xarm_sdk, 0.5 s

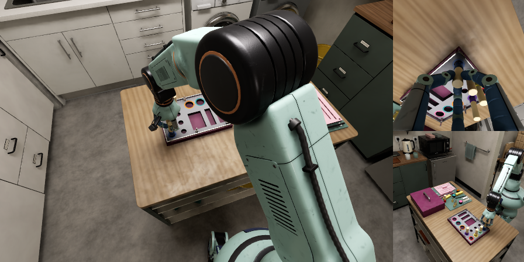R 414 369 97, 1 1 -100, 71 71 1, 15, tips 0 -16 146, 12 6 145, -15 7 144. Base. Head 7 59. Camera 34 217 701, 52 7 -85, 12 -99 0
arm.set_servo_cartesian([414.2, 369.3, 96.7, 179.3, 0.1, 135.0])
arm.set_gripper_position(87)
arm.move_thumb(0.0, -15.7, 146.1)
arm.move_index(12.3, 6.4, 144.8)
arm.move_middle(-14.8, 6.6, 144.3)
base.move(0.0, 0.0, 0.0)
head.move(7.1, 58.7)

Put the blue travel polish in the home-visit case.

arm.set_servo_cartesian([415.7, 369.9, 87.0, 180.4, 0.0, 135.0])
arm.set_gripper_position(0)
arm.move_thumb(0.0, -0.7, 139.0)
arm.move_index(-4.3, -2.4, 135.0)
arm.move_middle(2.1, -1.3, 135.8)
base.move(0.0, -0.1, 0.0)
